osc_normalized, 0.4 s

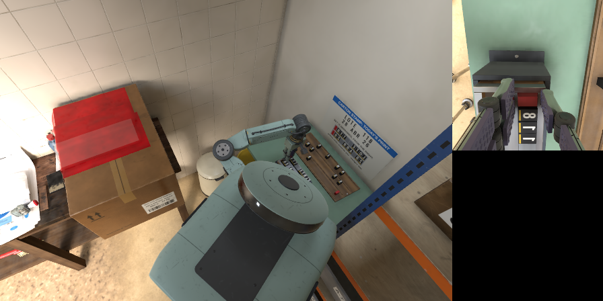R 589 124 122, 0 0 -100, 91 -42 0, 29. Base. Camera -184 -56 1209, 45 35 -82, 62 -79 0

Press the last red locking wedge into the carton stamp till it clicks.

[0.002, -0.022, 0.107, 0.000, 0.000, 0.000, 0.51, 0.000, 0.000, 0.000]
